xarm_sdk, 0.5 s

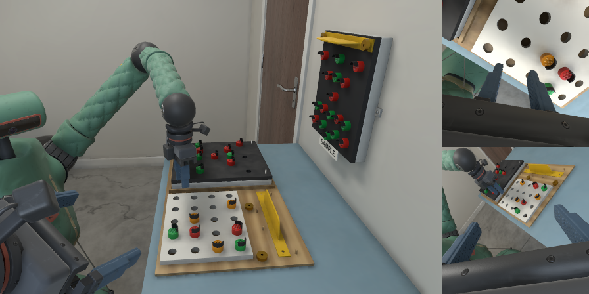R 493 -568 310, 43 81 -40, 73 -57 -37, 110. L 584 -137 121, 0 0 -100, 38 -92 0, 37. Base. Camera 617 -887 561, 9 91 -41, 99 -10 1
right.set_servo_cartesian([492.6, -568.2, 310.0, -137.0, -56.7, 14.0])
right.set_gripper_position(850)
left.set_servo_cartesian([584.4, -136.8, 121.2, -179.8, 0.0, 22.6])
left.set_gripper_position(288)
base.move(0.0, 0.0, 0.0)

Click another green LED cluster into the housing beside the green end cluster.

right.set_servo_cartesian([492.3, -568.6, 309.7, -136.9, -56.7, 14.0])
left.set_servo_cartesian([561.3, -247.2, 99.6, -180.2, -0.1, 33.0])
